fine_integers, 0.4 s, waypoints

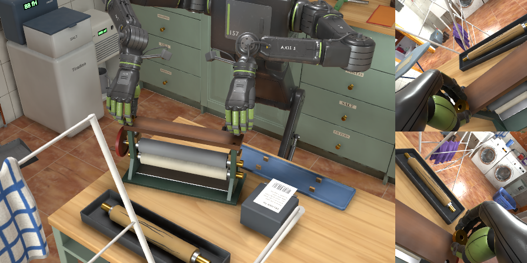R 622 -146 214, -1 1 -100, 99 16 -1, 20, tips 15 30 124, 21 65 125, 4 66 126, -12 60 121, -28 62 109. L 534 141 215, 2 9 -100, -99 -16 -4, 18, tips 15 -31 124, 21 -63 125, 3 -67 126, -13 -60 122, -28 -62 110. Base. Camera 1578 539 1011, -72 -36 -59, -44 90 0
62198,-14550,21419,-20290,-23858,5,2032,1501,2996,12389,2099,6453,12529,374,6603,12560,-1230,6009,12113,-2754,6196,10925,53350,14118,21530,-23352,19774,630,1836,1521,-3139,12382,2085,-6268,12490,343,-6681,12560,-1260,-5996,12157,-2778,-6223,10952,0,0,0

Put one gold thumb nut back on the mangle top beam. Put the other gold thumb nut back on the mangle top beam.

62203,-14561,20970,-20288,-23858,10,562,1790,5299,11585,2028,5159,12115,448,5696,12225,-1232,6002,12116,-2761,6189,10927,53359,14091,21050,-23352,19783,622,360,1699,-5311,11559,2022,-5248,12083,436,-5512,12140,-1262,-5990,12159,-2777,-6218,10953,4,-2,2
